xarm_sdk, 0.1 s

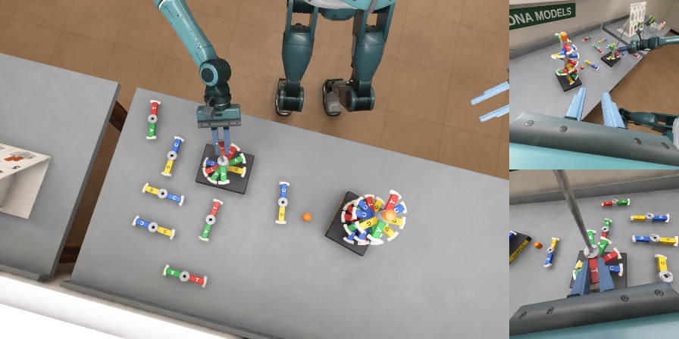R 495 -384 121, 79 5 -61, 6 -100 0, 15. L 466 186 357, 29 -77 -58, -94 -35 0, 30. Base. Camera 755 -306 1110, -20 1 -98, 0 100 1
right.set_servo_cartesian([494.7, -384.0, 121.1, -180.0, -52.2, 3.4])
right.set_gripper_position(115)
left.set_servo_cartesian([465.6, 186.0, 357.3, 179.9, -54.9, -69.3])
left.set_gripper_position(231)
base.move(0.0, 0.0, 0.0)

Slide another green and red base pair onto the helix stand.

right.set_servo_cartesian([494.7, -383.8, 114.8, -180.0, -52.1, 3.4])
right.set_gripper_position(0)
left.set_servo_cartesian([465.5, 186.1, 357.4, 179.9, -54.7, -69.3])
